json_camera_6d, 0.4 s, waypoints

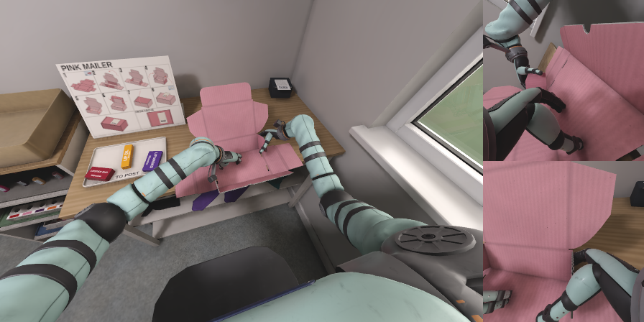R 71 -67 705, -67 68 31, -17 -54 82, 81, tips 13 -13 102, 17 93 102, 3 92 103. L -49 17 674, -13 39 91, -90 35 -27, 57, tips 11 -4 104, 16 -74 105, 3 -75 105. Base. Camera 1368, 3 -59 -80
{"right": {"position": [0.071, -0.067, 0.705], "rotation": [-0.723, -0.496, -0.481, -0.173, -0.543, 0.821], "gripper": 0.081, "thumb": [0.013, -0.013, 0.102], "index": [0.017, 0.093, 0.102], "middle": [0.003, 0.092, 0.103]}, "left": {"position": [-0.049, 0.017, 0.674], "rotation": [0.422, 0.854, -0.302, -0.898, 0.348, -0.271], "gripper": 0.057, "thumb": [0.011, -0.004, 0.104], "index": [0.016, -0.074, 0.105], "middle": [0.003, -0.075, 0.105]}, "base": [0.000, 0.000, 0.000]}

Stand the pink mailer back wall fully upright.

{"right": {"position": [0.073, -0.054, 0.706], "rotation": [-0.663, -0.390, -0.639, -0.195, -0.735, 0.650], "gripper": 0.081, "thumb": [0.013, -0.013, 0.102], "index": [0.018, 0.090, 0.103], "middle": [0.003, 0.092, 0.104]}, "left": {"position": [-0.052, 0.024, 0.683], "rotation": [0.421, 0.853, -0.307, -0.896, 0.340, -0.286], "gripper": 0.058, "thumb": [0.013, -0.005, 0.105], "index": [0.018, -0.074, 0.105], "middle": [0.003, -0.074, 0.105]}, "base": [0.000, 0.000, 0.000]}
